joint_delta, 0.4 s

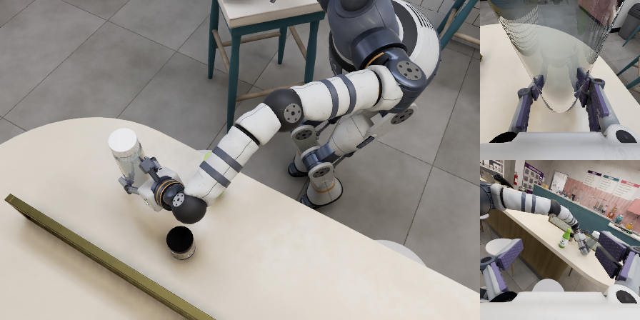R joints 140 90 88 140 -16 -30 102, 314 -99 260, 22 97 -7, 91 -18 36, 120. L joints 130 2 -43 45 107 -81 71, 676 202 48, 45 -74 -51, -85 -52 0, 58. Torso joints 330. Camera 576 695 892, -15 -48 -87, -96 27 2

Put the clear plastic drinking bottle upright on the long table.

R500500500500501500498500 L482506509490503509488488
